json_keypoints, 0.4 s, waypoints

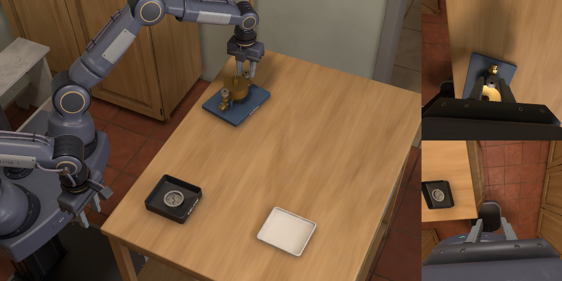R 364 -128 238, 0 0 -100, 0 -100 0, 40. L 420 634 101, 0 0 -100, 100 -1 0, 34. Base. Camera 1070 -698 1408, -35 57 -74, 89 46 -6
{"right": {"points": [363.9, -128.5, 358.4, 364.2, -98.4, 238.4, 364.3, -158.4, 238.4]}, "left": {"points": [419.8, 634.2, 220.7, 446.9, 633.7, 100.7, 392.9, 634.0, 100.7]}, "base": [0.0, 0.0, 0.000]}

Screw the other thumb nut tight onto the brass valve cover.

{"right": {"points": [363.8, -128.5, 358.3, 364.2, -98.3, 238.4, 364.2, -158.3, 238.3]}, "left": {"points": [419.8, 634.2, 220.0, 435.5, 655.9, 100.0, 404.8, 611.4, 100.1]}}
